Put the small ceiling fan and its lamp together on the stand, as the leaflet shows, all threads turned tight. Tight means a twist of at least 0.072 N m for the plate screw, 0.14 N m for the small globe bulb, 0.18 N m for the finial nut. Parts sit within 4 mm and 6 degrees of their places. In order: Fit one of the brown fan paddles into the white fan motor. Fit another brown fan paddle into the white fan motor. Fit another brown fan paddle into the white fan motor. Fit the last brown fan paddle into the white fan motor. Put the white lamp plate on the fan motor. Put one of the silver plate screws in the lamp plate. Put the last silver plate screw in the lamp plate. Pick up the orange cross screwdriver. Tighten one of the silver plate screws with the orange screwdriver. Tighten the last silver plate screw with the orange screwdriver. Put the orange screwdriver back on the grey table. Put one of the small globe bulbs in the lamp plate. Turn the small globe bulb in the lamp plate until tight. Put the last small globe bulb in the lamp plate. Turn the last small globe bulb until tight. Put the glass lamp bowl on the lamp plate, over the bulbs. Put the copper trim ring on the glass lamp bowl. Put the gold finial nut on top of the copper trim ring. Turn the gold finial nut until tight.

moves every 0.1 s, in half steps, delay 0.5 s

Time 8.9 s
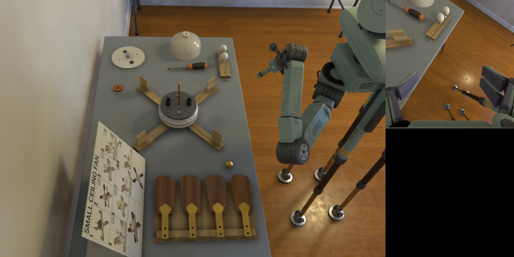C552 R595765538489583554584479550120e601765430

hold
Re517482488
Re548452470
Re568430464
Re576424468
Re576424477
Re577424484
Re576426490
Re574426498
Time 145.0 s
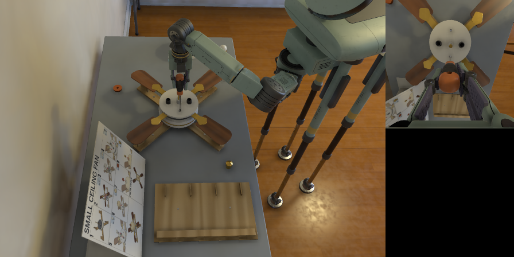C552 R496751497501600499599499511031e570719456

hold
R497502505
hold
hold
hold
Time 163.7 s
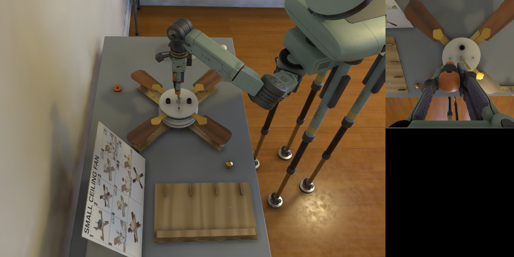C552 R495749497500600500476500597031e571717457

R506506501500400500500e501508494
R504512502501426498500
R500510500501484498500
R498506499500542500500
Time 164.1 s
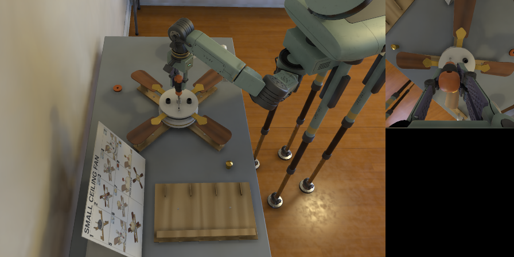C552 R496749496500600500409500541031e573716457

R496504498500584500500
R494504499500610500500
R494504499501616498500e478532494
R493504501501620498500
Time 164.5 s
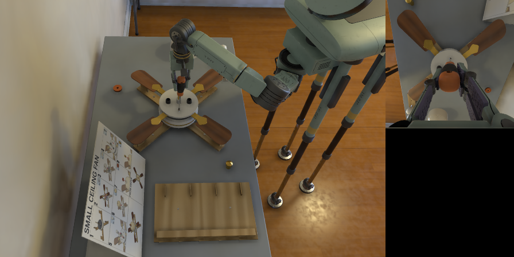C552 R497751497500600500402500481031e573716456

R495504502501620498500
R496504503503620499500e491512500
R497504505503620499500
R497504505500622500500e499498502
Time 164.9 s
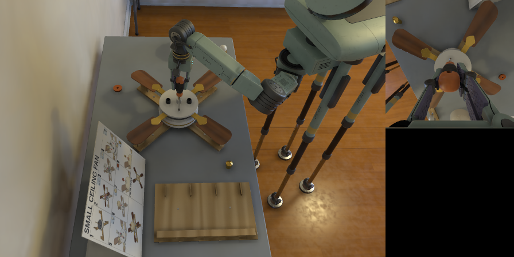C552 R496751496500600500405500531031e570721455

R497504505501620498500e497500501
R499504506501622498500e502496501
R501504507501622498500e497504501
R504504506501618498500e500500500
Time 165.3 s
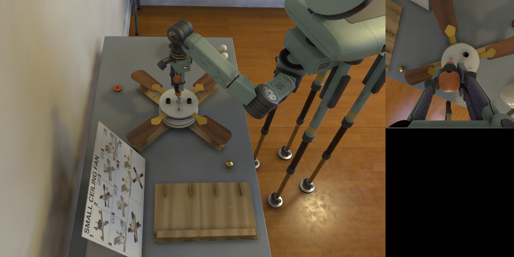C552 R495751497500600500461500592031e567726455

R505504504501618498500e499506497
R505504504501620498500e504500497
R505504503501620498500e498504499
R505504503501620498500e504500497
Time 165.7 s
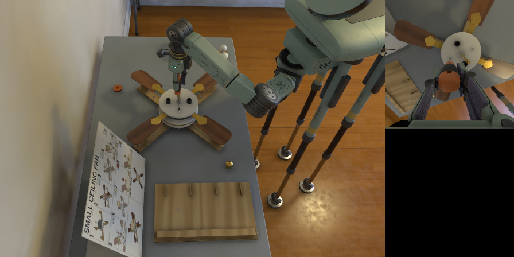C552 R495751498500600500546500589031e566725455

R506504501501620498500e502506496
R507504499501620498500e506500496
R505504498501618498500e502506496
R505504498501618498500e506500496
